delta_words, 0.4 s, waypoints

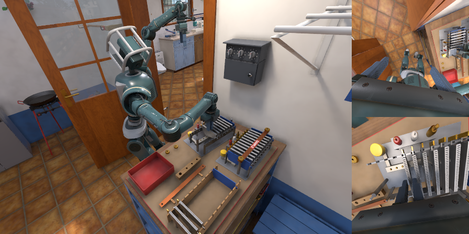R 149 655 797, 0 100 0, 83 0 56, 13. L 29 235 1233, 0 100 0, 14 0 -99, 110. Base. Camera 1683, -5 57 82, 100 9 0

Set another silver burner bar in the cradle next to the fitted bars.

R left 20 up 38 near 61 ccw 1 open 6 L right 0 B500500500
